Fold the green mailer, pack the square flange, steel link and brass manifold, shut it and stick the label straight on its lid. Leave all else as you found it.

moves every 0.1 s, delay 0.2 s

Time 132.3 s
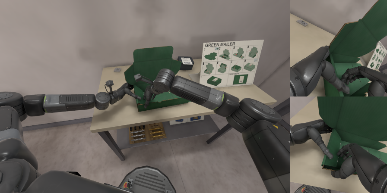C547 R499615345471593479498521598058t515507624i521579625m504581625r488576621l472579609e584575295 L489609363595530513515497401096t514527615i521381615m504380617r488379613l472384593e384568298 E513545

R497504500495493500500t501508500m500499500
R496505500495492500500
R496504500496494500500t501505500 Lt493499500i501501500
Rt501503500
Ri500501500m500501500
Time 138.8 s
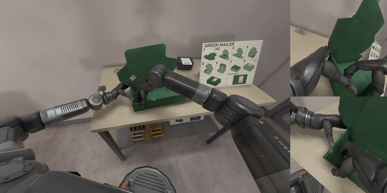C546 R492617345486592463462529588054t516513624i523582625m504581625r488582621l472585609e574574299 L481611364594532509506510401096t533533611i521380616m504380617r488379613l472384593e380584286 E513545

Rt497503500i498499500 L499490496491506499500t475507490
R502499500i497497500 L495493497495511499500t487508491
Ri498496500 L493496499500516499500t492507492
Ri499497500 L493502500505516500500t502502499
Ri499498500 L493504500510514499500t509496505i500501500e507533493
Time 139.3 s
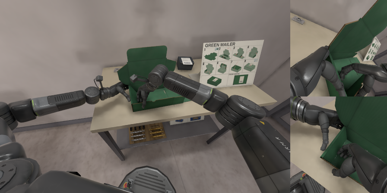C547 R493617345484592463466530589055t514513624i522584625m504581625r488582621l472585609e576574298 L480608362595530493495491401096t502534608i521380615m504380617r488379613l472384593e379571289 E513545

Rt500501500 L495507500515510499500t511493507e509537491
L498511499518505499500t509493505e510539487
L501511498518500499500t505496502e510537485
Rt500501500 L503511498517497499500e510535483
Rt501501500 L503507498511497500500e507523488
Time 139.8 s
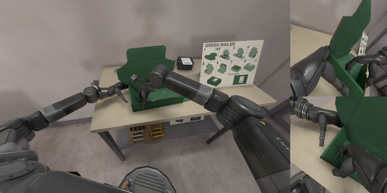C547 R493617344484591463466530589053t514513624i520581625m504581625r488582621l472585609e576574298 L477613362593532483478512403096t513528614i521379614m504380617r488379613l472384593e382588285 E513545

L503502498504498500500i500503502
Rt501501500
Ri501501500
R501499499t501501500 L501499499
L501499499501499500500i500503501
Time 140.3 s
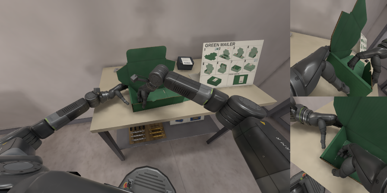C547 R493617344484591463466530589054t514512624i520581625m504581625r488582621l472585609e576574298 L477615362594534490481525405096t515527615i521380615m504380617r488379613l472384593e385598280 E513545

Ri501502500 L502500498502495500500e500506493
R499499499 L502501497503491500500i500502501
R498499498499499500500 L502501496503490500500
R496499498499498500500i500501500 L502500497503491500500
R495499499499497500500 L502500498i500501501
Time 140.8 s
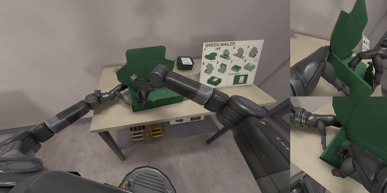C547 R492617344484591463465530589055t515511624i522582625m504581625r488582621l472585609e576574298 L477616362594534499489527404096t515527615i521381616m504380617r488379613l472384593e385599277 E513545

R495499499499497500500
R495499499498497499500 Li500500501
R494499499498497499500t501503500 L502499499500499500500
R493498498499495499500 L502499498500498500500t500499501
R493498497500494499500t501504500 L503500498
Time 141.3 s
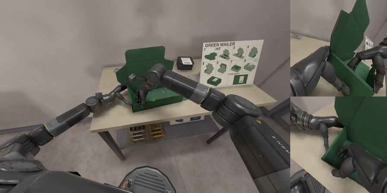C547 R490617344486590460462533586057t515510624i521582625m504581625r488582621l472585609e573574299 L477616362594534505495529405096t515527614i521380616m504380617r488379613l472384593e384601275 E513545

R493498497500493499500i499500500 L503500499501498500500i500501500
R492499497500493499500t501504500 L503500499501497500500
R492499497500494500500t501504500 L503499499501497500500
R493499497500495500500 L503499499501498500500
L504500499501498500500t500498500
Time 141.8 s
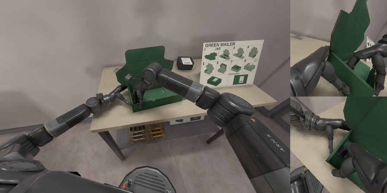C547 R487617343492591458454534582056t515511624i519582625m504581625r488582621l472585609e569573300 L477616362594534508498530405096t516527615i521381616m504380617r488379613l472384593e384601275 E513545

R496499497t501505500
Lt499498500
Ri503501501 L504499499
R497499497i504500501 Li500501500
R496499497t502504501
R495499496 L505499500i501500500
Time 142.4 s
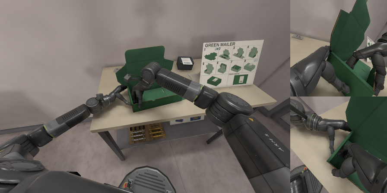C547 R486616343494591458452534581055t515512624i518582625m504581625r488582621l472585609e567573300 L477616362593535509498530405096t515526615i521380616m504380617r488379613l472384593e384601274 E513545

R494499496i504500500 L506500501
R493498496t501505500e495493502 L506500501
R493498496i505500500e497490502 L507500501
Re497492502 Lt499499501
R494498496i505500500 L507500500
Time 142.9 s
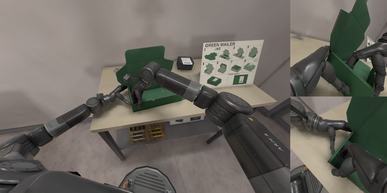C547 R486617343494591458452534581055t516512625i519582626m504581625r488582621l472585609e567572300 L478616362593535509498530405096t515526614i521380615m504380617r488379613l472384593e384601275 E513545

Ri505500500 Lt499499501
R494498495500497501500i506500500
Rt500503499
Li500501500
Lt499497502
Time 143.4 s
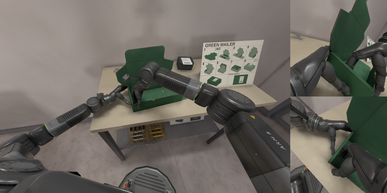C547 R486616343494591458453534581054t516512625i520581625m504581625r488582621l472585609e567570301 L478616363593535508498530405096t515527614i521380615m504380617r488379613l472384593e384600275 E513545

L507499499
Rt500502500
Lt498496502
R494500495t500501500i505501500e497496501 L507500499i500500501
R493501495e496494502 Lt498495502
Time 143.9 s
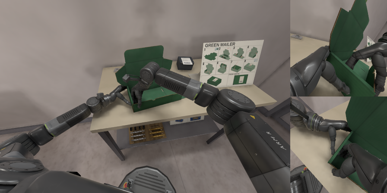C547 R486617343494591458453534581053t515513624i521581625m504581625r488582621l472585609e567570301 L478616363593535508497530405096t516528614i521381615m504380617r488379613l472384593e384600275 E513545

R493503495i506502500e496496501
R493504495t501502501e495498501 L507501499
R493505494i506504500 Lt499495503
R493506494 L507501500t499494503
Ri505506500
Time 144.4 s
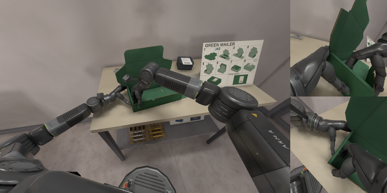C547 R485617344494591459453534581055t515511624i521579625m504581625r488582621l472585609e567567301 L478616363593535508497530405096t515528614i521380615m504380617r488379613l472384593e384600276 E513545

Rt500505500
Rt500506500i505508501 Li500501500
Lt498493503
Rt499506500i506509501
R493505494t499507500i506509500 L507501500
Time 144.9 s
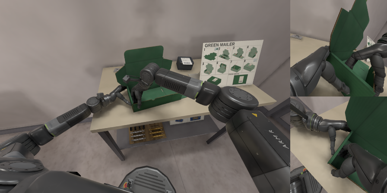C547 R485617344493591459453533582055t516510625i521578625m504581625r488582621l472585609e567567301 L478616363593535508497530405096t515528614i521380616m504380617r488379613l472384593e384600276 E513545

Ri506510500
R495504495 L505501500
R498504496i506511500 L503501499
R500503497t499506500 L502500499
R502502498i505510500 L501500499t499494503
R503501499 L500500499
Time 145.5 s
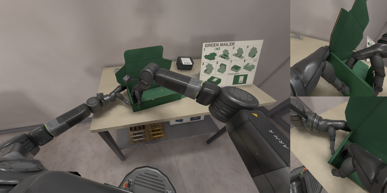C547 R485617344493591459452533581054t516512625i522580625m504581625r488582621l472585609e567567301 L477616363593535508497529404096t515526614i521380615m504380617r488379613l472384593e384600276 E513545

R504500500 L499500498i500501501
R504500500t498502499 L499499498
Rt498501499i499502500 Lt499497502
Rt498500500i498500501 Lt500499501
R501499499t499499500i497498500 Lt501501500
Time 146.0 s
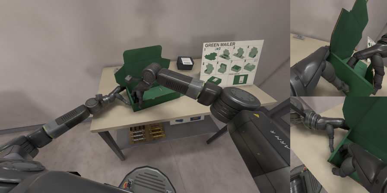C547 R487618343494591458451534580054t515515624i526588625m504581625r488582621l472585609e569568301 L476616362593535510499530405096t514522616i521380615m504380617r488379613l472384593e384601273 E513545

Rt499499500i499497500
Ri498496499 L502499499t501502499
R499501498i498496500 Lt501503498
R497503497t500500501i498497500 L503500499
R498505497i499498500 Lt500502499
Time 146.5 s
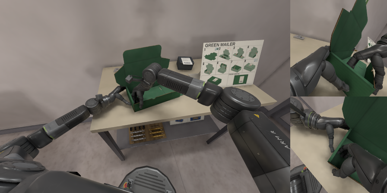C547 R487618343494591458450534580056t514513624i523585625m504581625r488582621l472585609e569568301 L476616362593534510500530405096t515523617i521380616m504380617r488379613l472384593e384601273 E513545

R500506497t501501501 L503500499i501501501
R501507497t502503500
R501508497
R501508498t501504499
R501507498
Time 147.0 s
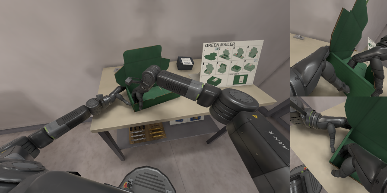C547 R487620343494591458450534580057t515509625i521582625m504581625r488582621l472585609e569569301 L477617362593534511500531405096t515526615i521380616m504380617r488379613l472384593e385602273 E513545

R501507498t500504500r499502501
Ri501500500 Li500501500
Rt500504501m500501501
Ri501501500r499504501 Li500501500
Rt499504500
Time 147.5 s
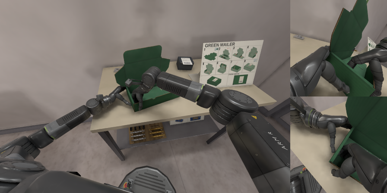C547 R487621343494591459450532580055t516511624i521581625m504581625r488580621l472585609e569570301 L477617362593534511500531405096t515526615i521380616m504380617r488379613l472384593e385602274 E513545

Rm500502501r498505502
L501499500
Rr498506502 L497494499494500500500
L492488498486499499500
Rm500503500 L492485498483498498500
Rt499502500r498507501 L495487498483497498500
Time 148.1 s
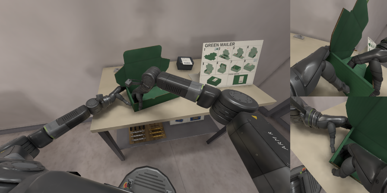C547 R486621343494591460450532581053t515513624i521581625m504581625r488580621l472585609e569570301 L477616362594534510500528404096t515526615i521381615m504380617r488379613l472384593e383600275 E513545

L500488499485496498500
Rt500501501i501502501r498508501 L500488500487495498500
Rm500502501 L501490500489494497500e497464513
Rt500501500r497509501 L502492500491491498500e500469512
L505494502494486498500e503479512
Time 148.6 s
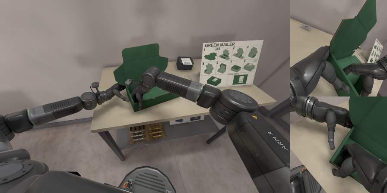C547 R486621343494591460450532581054t515512624i521582625m504582625r488580621l472585609e569570301 L474610361595532506506500400096t515526615i521381615m504380617r488379613l472384593e376576283 E513545

L506499502498485499500e505491511
Rr497509501 L506505501504491501500
Ri501501499r497510501 L504508500508497502500
L502510500509499502500i500499501
L501509500507500502500i500499500
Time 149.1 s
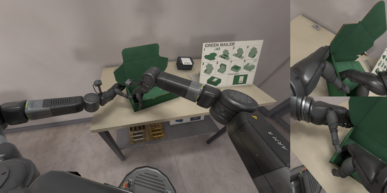C547 R486621343494591460450532581055t515512624i521582626m504582625r488581621l472585609e569570301 L476608363593529522526493404096t515526615i521381616m504380617r488379613l472384593e377568288 E513545

Ri501501500r497511501 L502507499504500502500t495500500
Li499501500
Lt489499501
Rt501501500r497511501 Lt488499500
Rr497512501 Lt486499500
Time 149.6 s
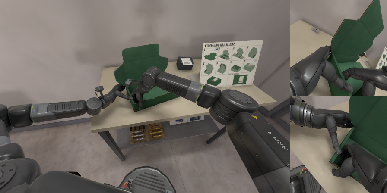C547 R486621343494591460450532581055t515512624i521582625m504582625r488581621l472585609e569570301 L476611363592529526526502404096t525527614i521380616m504380617r488379613l472384593e378571288 E513545

Lt485499500
Lt483499500i501500500
R503503499r497513501 Lt482499500
R504497499 Lt480499500
R507495499i501500500 Lt479499500
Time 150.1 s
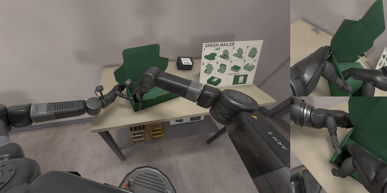C547 R486621343494591460450532581055t515512624i521582625m504582625r488581621l472585609e569570301 L476610363592529525526501404096t523526615i521380616m504380617r488379613l472384593e378571288 E513545

R509494499t500499500i501499500m500499500 Lt478498499
R511494498i500499500 Lt478498499
R511493498r501496500 Lt476497499
R508494499m500499499r502491500 L502505499t475497499
Ri499500500r502490499 Lt475497499
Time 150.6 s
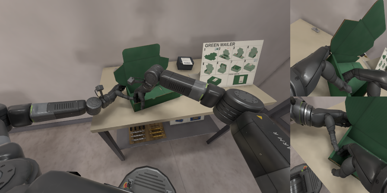C547 R490619342494591458450534580055t515512624i522582625m504583626r485594622l472585609e572569300 L476610363592528525527500404096t521527614i521380616m504380617r488379613l472384593e378570288 E513545

Lt475497499i500501499
hold
Lt474496499
Li500499500
L501504499503501502500
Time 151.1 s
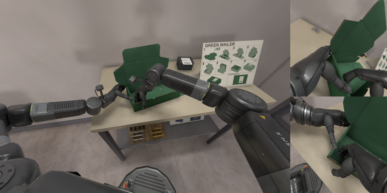C547 R491618342494591458450534580055t515512624i521582625m504582625r487583621l472585609e573568300 L476610363592528525527499404096t520527614i521381615m504380617r488379613l472384593e378570288 E513545

L501502499501501501500t474496499
L502499499499501501500t474496499
L502497498498501501500
L502496498498502501500i500500501
L501495498497502501500t482497498
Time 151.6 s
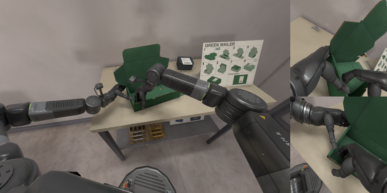C547 R491618342494591458450534580055t515512624i521582625m504582625r487583621l472585609e573568300 L476609362593528524526495404096t513526615i521380615m504380617r488379613l472384593e377569288 E513545

L501495498498502500500t486498498
Lt490499498
Lt494500499
Lt496500499
L500499499501500501500t498501499i501501500
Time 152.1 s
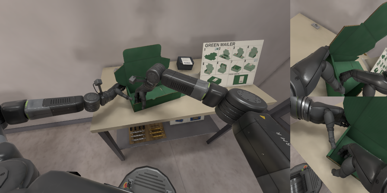C547 R491618342494590458450534580055t515512624i521582625m504582625r487583621l472585609e573568300 L477607362594529520524489404096t501524614i521380616m504380617r488379613l472384593e377567288 E513545

Lt501501499
Lt502501500
Lt503501500
Lt508502501
Lt510501501
R502499499 Lt508501500i499499500
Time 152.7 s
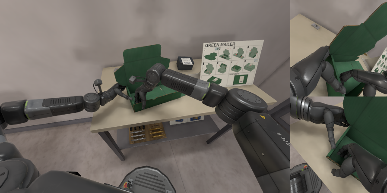C547 R491618342494591458450534580055t515512624i521582625m504582625r487583621l472585609e573568300 L476607362593529520524490404096t504525614i522381616m504380617r488379613l472384593e377567287 E513545

R516499502505502498500e514494497 L500498498500503500500
R535499506512504495500e531491492 L499498497499507499500
R548499508517506494500e540490488 L498499496500509499500
R551500508518506493500 L498501495501510499500
R550501507517505494500 L499504496503507499500
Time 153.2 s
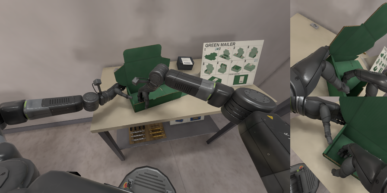C547 R498618343496594465454529584055t515512624i521582625m504582625r487583621l472585609e580566298 L476607361594528516520489403096t515526615i521380616m504380617r488379613l472384593e377567287 E513545

R550501506516504496500 L498508497506504500500
R551502504513503499500 L499510497509500500500
R551502501511502502500e542503470 L501509498509499500500
R533501494507502502500 L507502495507502498500
R512500487503504501500 L506498493504505498500
